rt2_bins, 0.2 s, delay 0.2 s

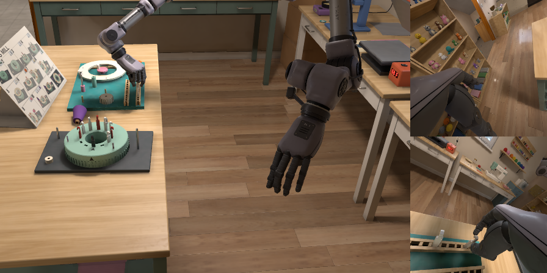R 179 -501 93, -4 3 -100, -33 94 4, 7, tips 14 31 124, 22 62 126, 5 44 74, -11 40 66, -27 38 59. L 592 424 327, 0 0 -100, -100 0 0, 96, tips 15 12 123, 26 -105 124, 5 -106 125, -16 -106 122, -40 -102 103. Base. Camera 1349 760 947, -67 -51 -55, -62 78 3

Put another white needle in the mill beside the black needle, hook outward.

0 128 129 125 128 128 128 238 128 128 128 128 128 128 128 128 128 128 128 128 128 128 128 128 128 128 128 128 128 0 128 128 128 128 128 128 128 128 128 128 128 128 128 128 128 128 128 128
